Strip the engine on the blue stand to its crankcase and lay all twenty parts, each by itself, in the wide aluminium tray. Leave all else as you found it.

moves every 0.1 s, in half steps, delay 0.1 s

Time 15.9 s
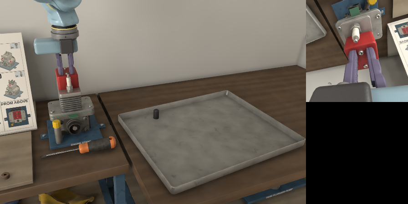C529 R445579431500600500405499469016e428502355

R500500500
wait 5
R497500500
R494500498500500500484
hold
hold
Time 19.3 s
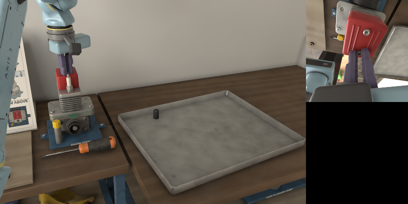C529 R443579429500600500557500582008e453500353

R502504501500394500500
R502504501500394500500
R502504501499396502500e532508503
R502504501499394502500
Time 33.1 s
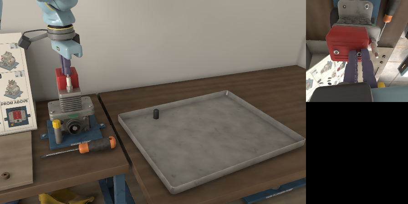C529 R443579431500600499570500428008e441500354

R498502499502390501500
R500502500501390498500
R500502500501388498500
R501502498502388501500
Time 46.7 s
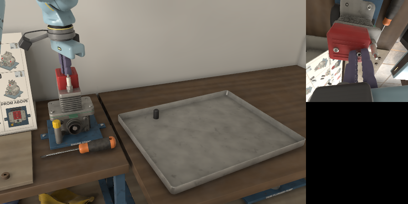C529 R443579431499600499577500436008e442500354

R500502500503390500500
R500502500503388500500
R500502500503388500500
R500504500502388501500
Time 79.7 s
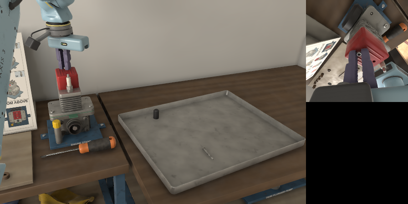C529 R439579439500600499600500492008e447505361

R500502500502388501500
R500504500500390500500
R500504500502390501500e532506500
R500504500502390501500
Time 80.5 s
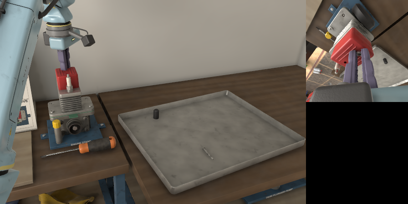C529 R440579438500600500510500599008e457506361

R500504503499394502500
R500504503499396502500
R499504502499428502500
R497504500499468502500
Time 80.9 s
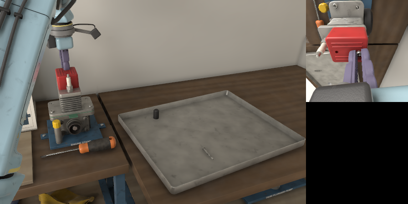C529 R441579438500600500437500577008e462508362

hold
hold
R500500500500500500500
hold
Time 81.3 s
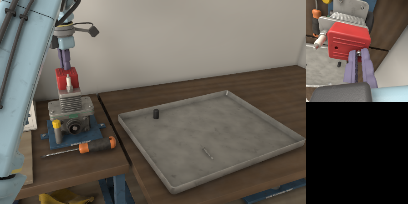C529 R441579439500600500426500567008e463508362

hold
hold
R500500500500502500510
R500500500500500500508
R500500500500500500500
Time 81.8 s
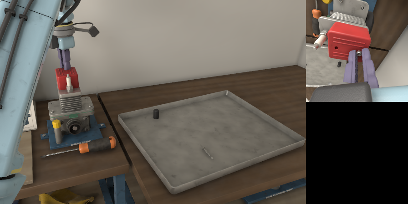C529 R441579439500600500426500568013e463508362

hold
R497500500500508500500
R497502498500542500500
R496504495500578500500
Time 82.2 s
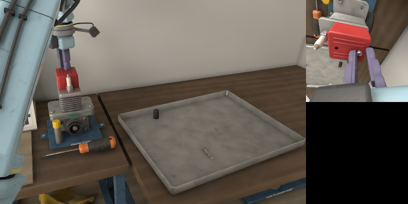C529 R441579438500600500430500572016e463508362

R495504494500596500500
R495502497500602500500
R496502499500604500500
R496502502500606500500
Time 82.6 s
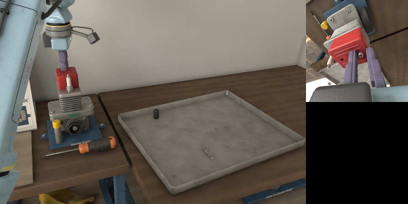C529 R440579438500600500494500600016e458506361

R494502501500606500500
R495502504500606500500
R495502504500608500500
R495502504500608500500
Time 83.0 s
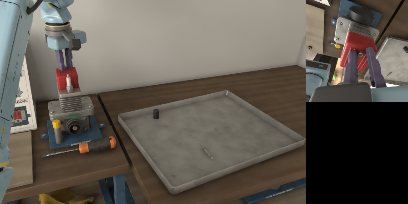C529 R439579438500600500568500574016e452505360

R495502507500608500500e480502503
R497502508500610500500
R500502507500610500500
R499502504500610500500
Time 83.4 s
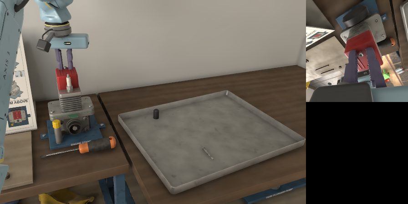C529 R439579439500600500600500501016e447505361

R503502507500610500500
R503502507499610502500
R505500506500612500500
R504500505500612500500
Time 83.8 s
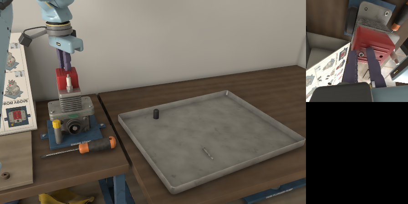C529 R439579440500600500569500427016e441505362

R503500502500612500500
R506500502500612500500
R507500500500614500500
R507500497500616500500
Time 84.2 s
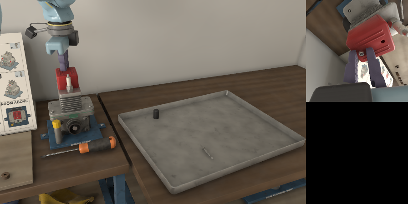C529 R440579441500600500492500400016e435506362

R505500496500614500500
R505500496502616501500e478502499
R505500496502616501500
R503500495500590500500
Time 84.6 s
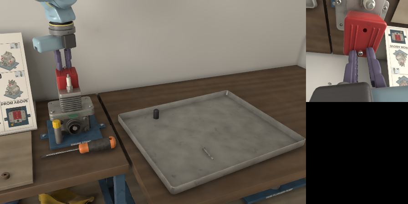C529 R441579440500600500418500442016e430507362

R495500497500542500500
R497500498500510500484
hold
hold
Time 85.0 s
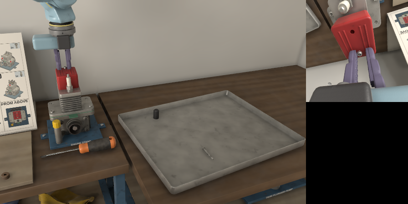C529 R441579440500600500405500469011e426507362

hold
hold
hold
R499500502500474500500
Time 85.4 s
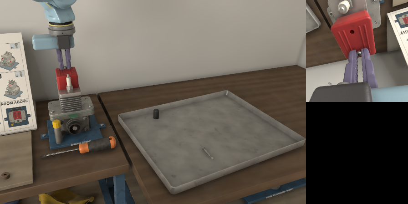C529 R441579440500600500405500469008e426507362

R499500502500428500500
R498500503500396500500
R496500502500386500500
R496502502500384500500
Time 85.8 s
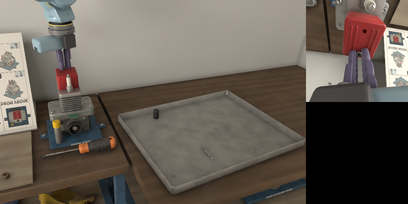C529 R441579440500600500436500423008e430507361

R496502502500386500500
R496502502500388500500
R497502500500390500500
R497502500500390500500
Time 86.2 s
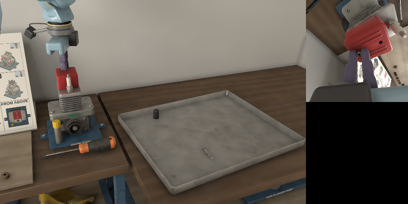C529 R440579440500600500516500401008e436506361

R497502500500390500500
R497502500500390500500
R497502500500388500500
R498502499503388500500e533498499
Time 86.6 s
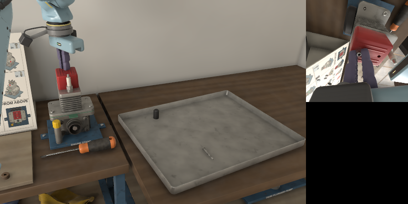C529 R439579439500600499583500444008e441505361

R498502499502388501500
R500502500500390500500
R500504500500390500500
R500504500502388501500
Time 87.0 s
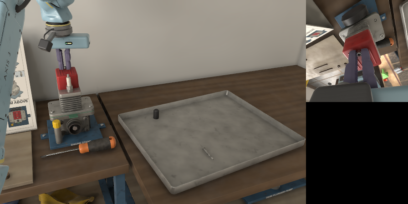C529 R439579439500600499597500523008e448505361

R500504500502388501500
R500504500502388501500
R500504500502392501500
R502504501500394500500
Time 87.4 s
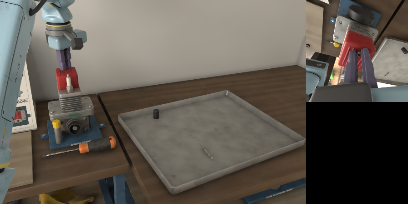C529 R440579438500600500548500588008e453505361

R502504501500394500500
R500504503499396502500
R500504503499394502500
R500504503499394502500e533512506
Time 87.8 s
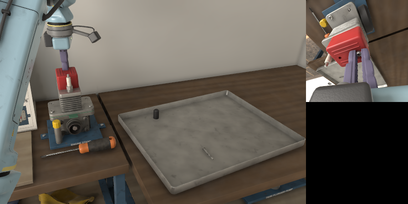C529 R441579438500600500472500596008e458507361

R500504503499406502500
R499500502499446502500
R498498499500484500500
hold
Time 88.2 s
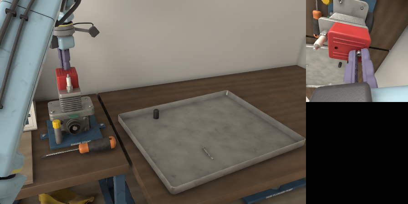C529 R441579439500600500427500568008e463508362

R498498499
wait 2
R498490499
R498474499
R500452500
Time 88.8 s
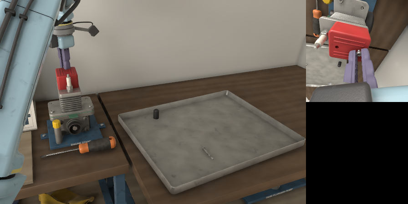C529 R441578439500600500426500568008e463508362

R500438500
R503438500500502500500
R510452497500504500500
R533476492501512498500
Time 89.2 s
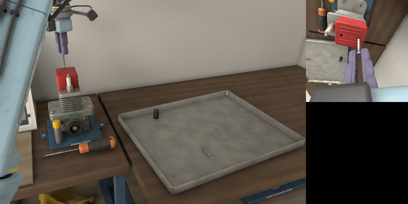C529 R441566438500600500427500568008e461506360

R563496484503522495500
R591514476505532493500
R607530470507542490500
R614538468508548489500
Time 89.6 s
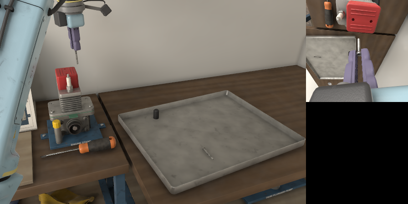C529 R454564435503600502438500579008e464502354

R612540467506552487500
R611542468505556486500
R614544468504560483500
R611544468503560482500
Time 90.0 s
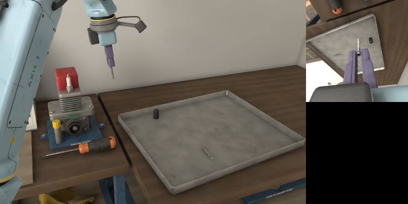C529 R481574427515599503479500598008e470500348

R609546467500560483500e524514512
R610550466497564480500e528522520
R610550466496564482500
R606552468494562484500
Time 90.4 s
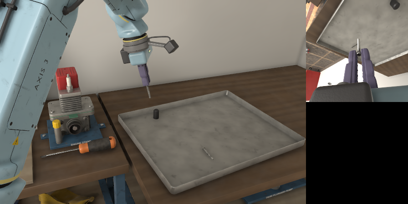C529 R502583421526596494519501598008e474502350

R605552467492560484500
R604554468492558484500
R601556469490554486500
R601560469490552490500
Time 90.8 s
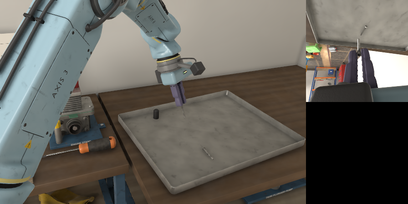C529 R525594414530592476561500579008e481512358

R596560472490546490500
R585562477490538493500
R568562484492532494500
R538554495495520497500
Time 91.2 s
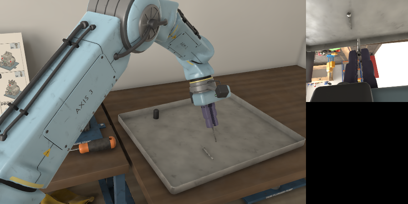C529 R546608408525588459585501553008e492528367

R511546508501508498500
R494536518517502507500
R488530524533500516500
R489532522543500523500
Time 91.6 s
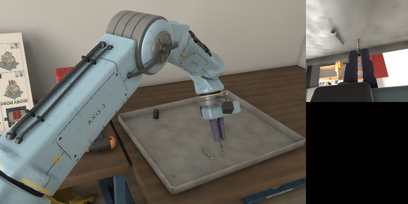C529 R550618409520589459589500545008e497537370

R491538520544500524500
R494530513538500519500e546490449
R494520508528500513500e536492459
R497512505515500506500
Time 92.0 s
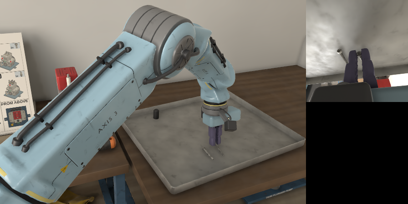C529 R548624413506599487589501545008e506534360

hold
hold
hold
R500500500502500501510
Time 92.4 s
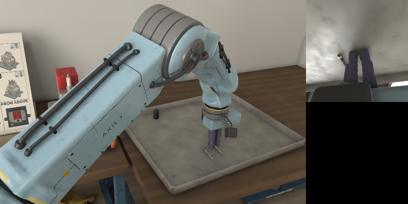C529 R548625414503600493589500545008e508533358

R500500500502500501507
hold
hold
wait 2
R498488499
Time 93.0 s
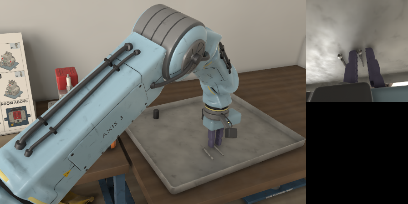C529 R548625414503600494589500545015e508533357

R494472498
R480446501
R462428505
R439420510502502501500
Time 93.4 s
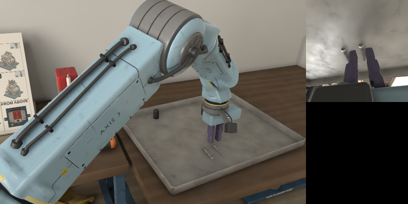C529 R545617414503600494589500545015e504526355

R421422515502502501540
R408426516502502501540
R404436515500502503540
R401440515500502503540
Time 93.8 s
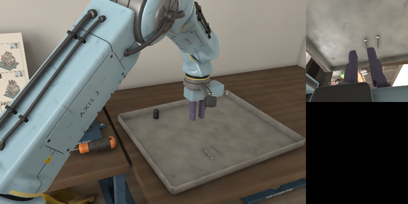C529 R527601417502600495590500543028e492513353

R400442517502502501530
R397446517
R396450519502502501500
R396454519502504501500
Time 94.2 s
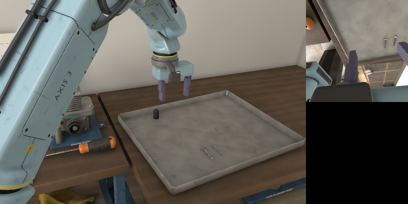C529 R508590420502600496591500542065e482506351

R394454518
R391456518502502501500
R392460517502502501500e459484493
R390462517502502501500
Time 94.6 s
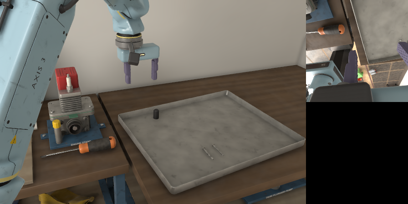C529 R485580424501600497591500540065e470501349

R391466518502502501500
R388472519502502501500
R387476520502502501500
R386486519502502501500
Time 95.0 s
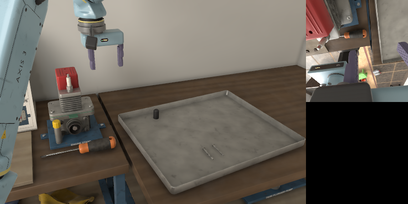C529 R461573427501600499592500539065e461498349

R394498518
R416516514
R439534510500502503500
R469546505
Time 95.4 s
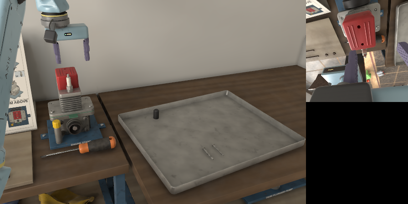C529 R439572431501600499592500538065e452500353

R489550502
R500540500
R503526500
R504512501
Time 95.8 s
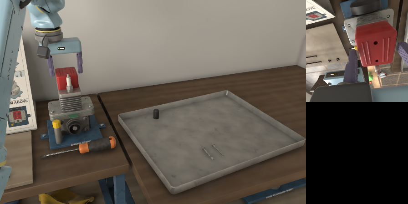C529 R435582432499600500593501537065e451502357

R506506502500500500488
hold
R502500501
hold
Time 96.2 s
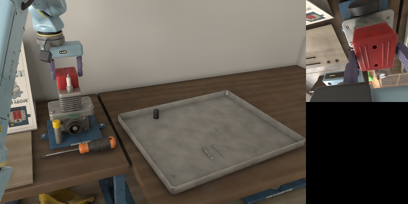C529 R435583432499600500593501537056e452502357

R502500501500500500493
hold
hold
R500500500500500500504
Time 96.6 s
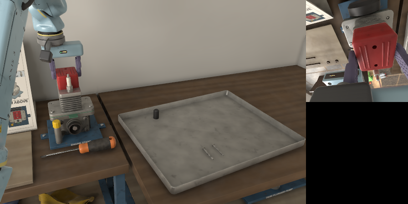C529 R436583432499600500593501537056e452503357

hold
hold
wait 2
R500488500
R500478500
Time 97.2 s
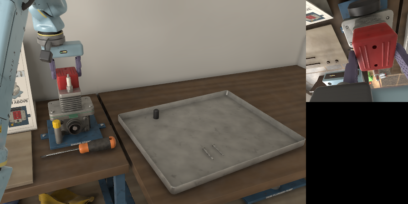C529 R436583432499600500593501537056e452503357

R500468500
R500462500
R500458500
R503460500
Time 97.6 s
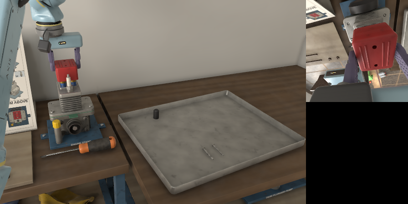C529 R436576432499600500593501537056e451501356

R514464498
R533468499500498500500
R566478498
R594488496e541496487
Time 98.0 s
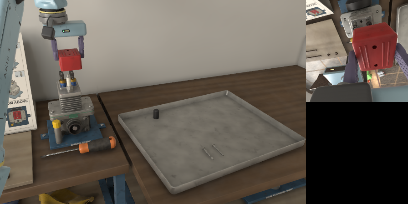C529 R441569432499600500592501538056e452500353

R612496494e550500489
R619504494501498498500
R619512494
R618514493500498500500
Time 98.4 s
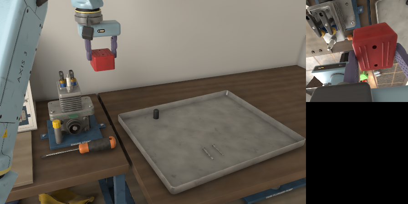C529 R465569431500600500592500539056e461499351

R617518495500498500500
R617524495
R617526495501498498500
R615530494500496500500
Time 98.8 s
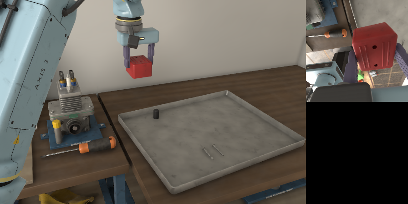C529 R490573429499600500592500540056e472503351

R614532495
R611536496501498498500
R612540494500498497500
R608546493
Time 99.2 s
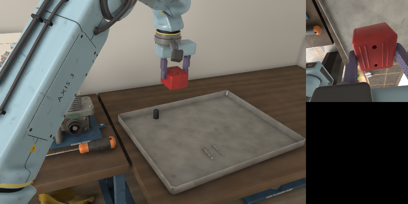C529 R515581428500600500591500542056e484510354

R604552495500498500500e565556512
R604560495
R597568495501498498500
R588578497501498498500
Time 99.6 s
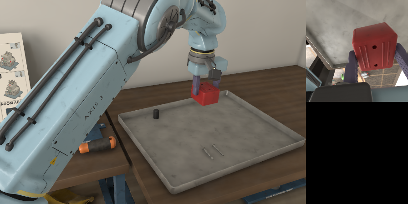C529 R538593427500600500590501543056e497522357

R571588497500498500500
R554596497500498500500
R529586501
R510568500
